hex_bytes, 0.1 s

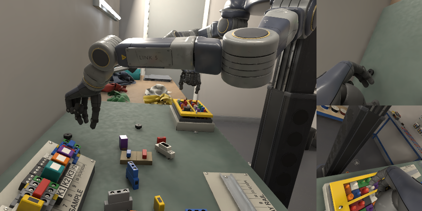R 155 195 991, 0 100 0, 72 0 -70, 47, tips 15 4 124, 15 89 126, 6 44 74, -10 40 66, -22 40 59. L -186 242 613, 1 100 0, 75 -1 -66, 33, tips 15 -23 124, 24 -70 125, 6 -72 125, -10 -40 66, -21 -39 59. Base. Camera 1179, 2 28 96, 100 -8 0

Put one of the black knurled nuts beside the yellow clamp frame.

8047CB7E27F67F58E48178008008008008008008008008008008008008008008007F36F384B7F48007449C2800800800800800800800800800800800800800800800800800800
